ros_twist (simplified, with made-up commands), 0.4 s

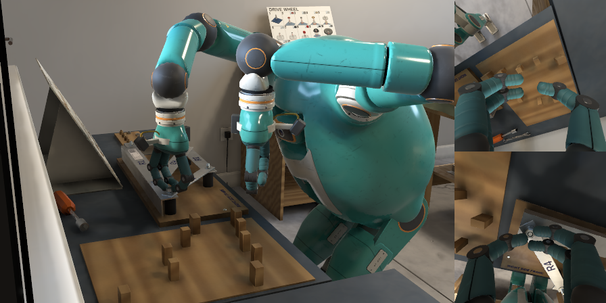R 511 166 58, 0 0 -100, 35 -94 0, 3, tips 0 -12 130, 12 12 131, -12 4 128. L 429 402 137, 0 -1 -100, 51 86 -1, 19, tips 0 19 129, 12 -18 131, -12 -17 130. Base. Camera 830 1262 504, -36 -88 -30, -93 37 1

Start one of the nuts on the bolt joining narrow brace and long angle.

right_twist: {linear: {x: -0.002, y: 0.006, z: 0.002}, angular: {x: 0.00, y: 0.00, z: -1.08}}
right_gripper: {position: 0.003}
right_thumb: {thumb_x: 0.000, thumb_y: -0.014, thumb_z: 0.006}
right_index: {index_x: 0.000, index_y: 0.021, index_z: 0.008}
right_middle: {middle_x: 0.000, middle_y: 0.003, middle_z: 0.000}
left_twist: {linear: {x: 0.000, y: 0.000, z: 0.000}, angular: {x: 0.00, y: 0.00, z: 0.00}}
left_gripper: {position: 0.019}
left_thumb: {thumb_x: 0.000, thumb_y: 0.000, thumb_z: 0.000}
left_index: {index_x: 0.000, index_y: 0.000, index_z: 0.000}
left_middle: {middle_x: 0.000, middle_y: 0.000, middle_z: 0.000}
cmd_vel: {linear: {x: 0.000, y: 0.000}, angular: {z: 0.000}}
